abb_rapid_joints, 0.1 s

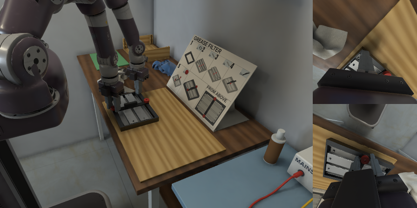R joints -47 44 37 85 0 14 -167, 314 86 56, 0 0 -100, -57 82 0, 33. L joints -1 50 34 77 0 19 -147, 468 185 45, 1 0 -100, 54 -84 0, 0. Torso joints 805. Base. Camera 140 -712 613, 35 75 -56, 91 -43 0
T_ROB_R: MoveAbsJ [-47.3,44.0,36.7,84.9,0.1,14.3,-167.5], vmax, fine, tool0;
T_ROB_R: g_MoveTo 33.2;
T_ROB_L: MoveAbsJ [-0.7,49.9,33.7,77.1,-0.1,18.9,-146.7], vmax, fine, tool0;
T_ROB_L: g_MoveTo 0.0;
Set_torso [805.0];
Set_base [0.0,0.0,0.0];

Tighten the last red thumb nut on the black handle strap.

T_ROB_R: MoveAbsJ [-47.3,44.0,36.6,84.8,-0.1,14.6,-167.5], vmax, fine, tool0;
T_ROB_L: MoveAbsJ [-0.7,50.2,33.7,76.9,-0.1,18.7,-146.7], vmax, fine, tool0;
T_ROB_L: g_MoveTo 0.2;
Set_base [-0.1,0.1,0.0];
